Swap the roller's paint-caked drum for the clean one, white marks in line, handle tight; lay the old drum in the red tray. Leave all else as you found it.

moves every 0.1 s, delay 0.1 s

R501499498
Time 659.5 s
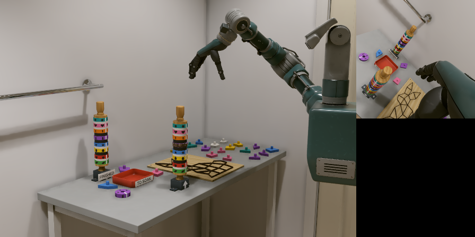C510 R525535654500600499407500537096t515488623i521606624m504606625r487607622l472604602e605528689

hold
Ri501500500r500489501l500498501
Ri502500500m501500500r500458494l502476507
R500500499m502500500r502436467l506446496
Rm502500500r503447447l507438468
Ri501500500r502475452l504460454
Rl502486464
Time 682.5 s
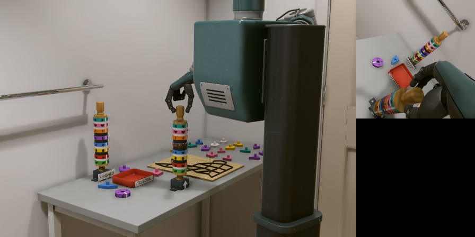C510 R500564646500600500404501529034t515522624i524571625m506571625r490540566l479539559e600489623

R501500499501532500500e503517503
R500498500501538500500e495521506
R499498499501545500500
R498499499501551500500
R498499499501556500500e455494510
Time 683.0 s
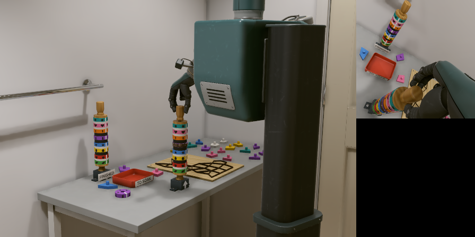C510 R501564646500600499446501584034t515522624i524571625m506571625r490540566l479539559e593496626

R499499499501559500500
R500499499501560500500
R500499498500560499500e447503504
R500500498500560499500e448501500
R500500497500560499500e451490495
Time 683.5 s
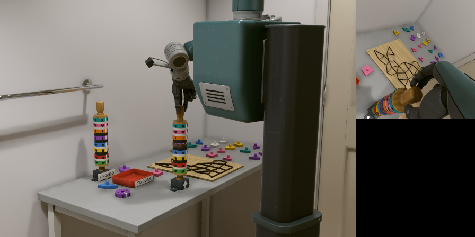C510 R500564646499600500548501588034t515522624i524571625m506571625r490540566l479539559e566495629

R501500497500560499500e453481490
R500497498500549499500
R499497499500526500500
R501499499500508500500e495500499
hold
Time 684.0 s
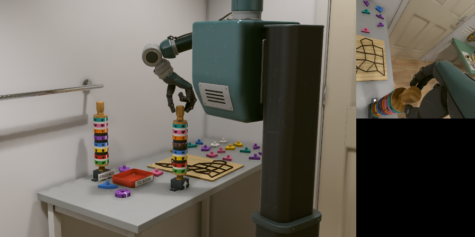C510 R500564646500600500596500529034t515522624i524571625m506571625r490540566l479539559e553491626

hold
hold
hold
R499500499500499500500t500501500i500498500m500498500
R498500500t500504500i500496500m500495500
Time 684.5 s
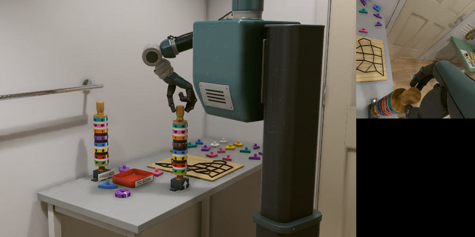C510 R500564646500600500596500529034t515522624i524571625m506571625r490540566l479539559e553491626

R498500500500498500500i500496500
R499500499500498500500t500504500i500496500m500495500
R500500498500497500500t500503500i500496500m500495500
R500499498500494500500t500503500i500495500m500500499
R500499498500484500500i499499500m500498499
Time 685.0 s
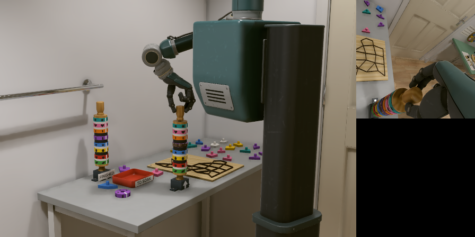C510 R500564646500600500594500533025t516526624i524566625m506566626r490540566l479539559e553491626

R499499498500473500500t500508498i499497499m500496498r500501498l500501498
R499499498500458500500t500512497i499495498m500493498r500500497l501500497e522488501
R500499499500447500500t500509497m500494498
R500499499500442500500t500510497i499494498m500493498r500500497l501500497
R499499499500441500500t500512497i499493498m500493498r500500497e548494500
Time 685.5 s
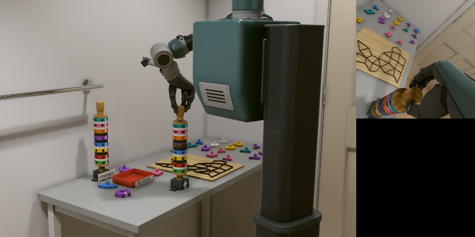C510 R500564646500600500551500586023t516527624i524566625m506566625r490540563l479539557e567486627

R499499498500440500500t501514497m499492498l500500498
R499500497499441500500t501515496r500500497l500500498
R500500498499443500500l500500498e557520496
R500500498499446500500i499493498m500492497r500501497l500501498
R500500498500453501500l500501498
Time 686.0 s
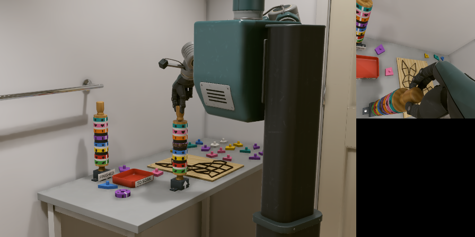C510 R500564646501600499441501581023t516528624i524565625m505565625r490540559l479540553e594490625

R500500497500461501500e522503493
R500501497499465500500r499501499l500501499
R499500498499466500500
R499500498499466500500e507516501
R499500497500466500500r500501499l500501499e505527503
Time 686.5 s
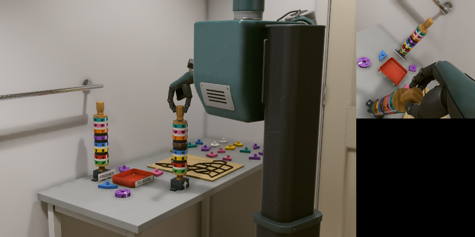C510 R500564646500600500406500534023t515527624i524565625m506565625r490541557l478541551e601494624

R500500497500466500500e499533505
R500500498500463500500e493535506
R500501498499457500500
R500501497499451500500
R500500497500446500500
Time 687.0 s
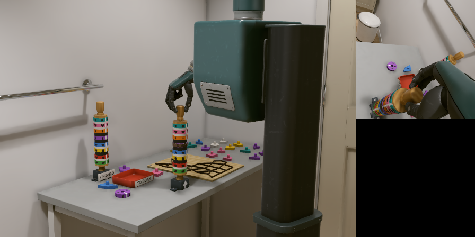C510 R500563646500600500406500465022t515527624i524565625m506565625r490542556l478542551e594508627

R500500497500442499500e448517510
R500500497500440499500e442509508
R500500497499439499500e438499504
R500499498500439499500
R500499498500440499500e446493496
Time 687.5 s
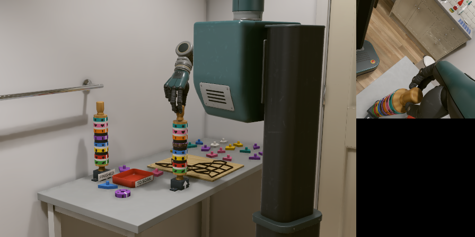C510 R500564646499600500485499401023t516527624i524564625m506564625r490542556l478542551e567511630

R500499498500440499500t499516496i499494499m500494498r500501500
R500499498501439499500
R500498498501439499500e469471493
R500498498501445498500
R500498498501466498500e489486496
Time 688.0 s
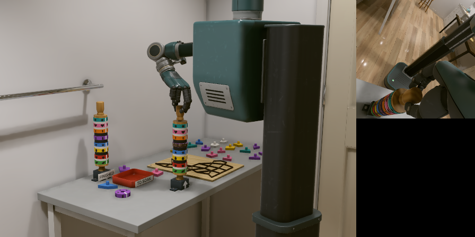C510 R500564646499600499580500440023t516527624i524565625m506564625r490543556l478542551e550502627

R500499498
hold
hold
R500499498502502500500t498511498i499495499m500496499
R500499498502506500500t499503500i500499500m500499500
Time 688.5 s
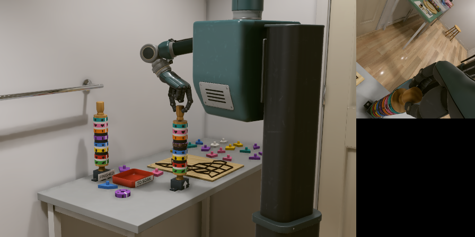C510 R500564646500600499590500457022t517527624i524565625m506564625r490543556l478542551e550500627

R500499498501517500500t500499500i500501500m500501500
R501499499501529499500t500499500i500501500m500501500
R501500500502544499500t500498500i500502500m500503500e508505502
R501500500502554500500i500502500m500503500
R502499500501559500500t501497500i500504500m500504500
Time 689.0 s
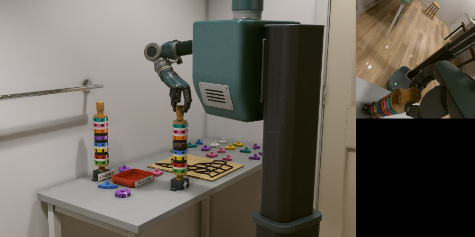C510 R499564646500600500557500418028t516524625i524567626m506566625r490543556l478542551e554503628

R502500499501560500500e541504506
R501499499501560500500
R500499498501560500500t499500500m500502500r500498504l500499501e554498501
R500499498501561500500m500502500r500499504l501498505
R500499498501560500500r500497504l500498504e556494493
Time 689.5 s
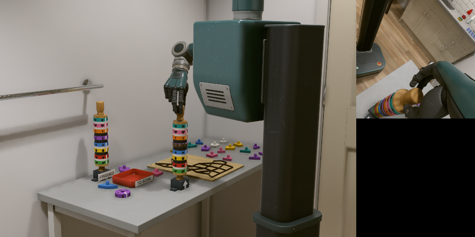C510 R500564646501600500454500411034t517522625i524571626m506570625r490542558l478541551e580504630

R500499499501557500500r500499505l501498504
R499499499502554501500t499500500r500499505l500499504e541487489
R499499498502547501500
R499498497501539501500l500501503e519479491
R499499498501535501500r500500502l501500502
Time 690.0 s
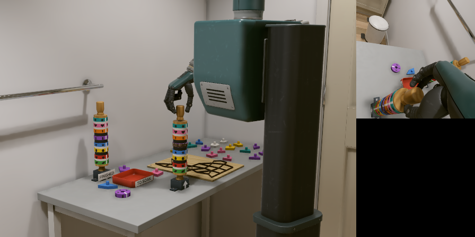C510 R500564646501600499400501493034t515522625i524571626m506571625r490540565l478539558e599496625

R499499499501533500500
R500499498501532500500e503486496
R500499498501531500500e502500499
R500500498500531500500e502512502
R499500499500534500500e498520505
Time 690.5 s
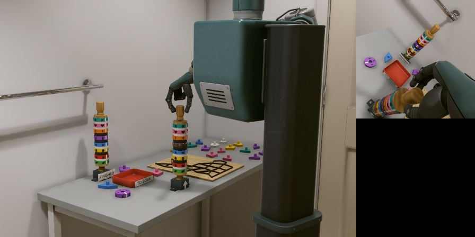C510 R500564646500600500410501544034t515522625i524571626m506571625r490540566l479539560e600492623

R499499499501541500500e491526508
R499499499501547500500
R499498499501553500500
R498498499501557500500
R499499499501560500500e446495508
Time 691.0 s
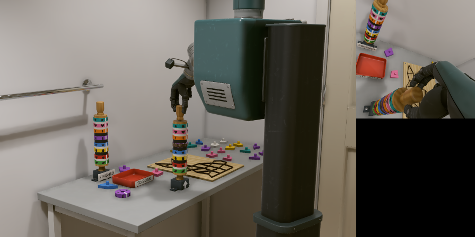C510 R500564646500600499471501596034t515522625i524571626m506571625r490540566l479539560e587499628

R500500499501560499500e442492504
R500498499501560499500
R500499497500560499500e447491497
R501500497500560499500e449479492
R500498498500559499500e454477489
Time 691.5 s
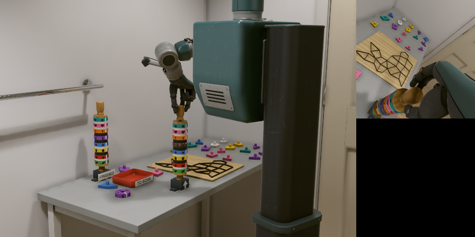C510 R500564646499600500572501569034t515522625i524571626m506571625r490540566l479539560e559493628

R499498499500540500500
R500498499500517500500
Re496499499
hold
hold
